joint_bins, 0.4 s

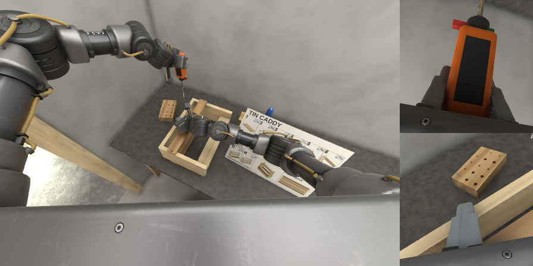R joints 41 10 -73 85 -8 -42 -126, 588 95 147, 63 54 -56, 65 -76 0, 0. L joints 96 16 -110 77 -33 -21 125, 765 64 347, 71 -29 -64, 38 92 0, 42. Torso joints 864. Base. Camera 118 -2 765, 53 -2 -85, -3 -100 0

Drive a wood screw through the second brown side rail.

128 128 128 128 128 128 128 0 130 111 129 109 151 198 69 74 128 128 128 128
